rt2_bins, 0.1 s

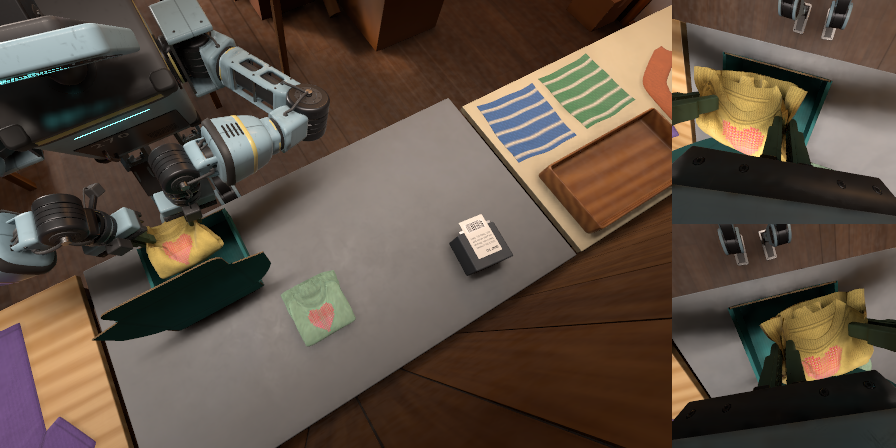R 422 -57 209, -1 22 -98, -1 98 22, 7. L 424 57 209, 0 -21 -98, -1 98 -21, 8. Base. Camera 822 201 956, -28 19 -94, 49 87 2

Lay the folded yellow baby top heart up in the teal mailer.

0 130 128 126 128 128 128 241 130 128 126 128 128 128 243 128 128 128
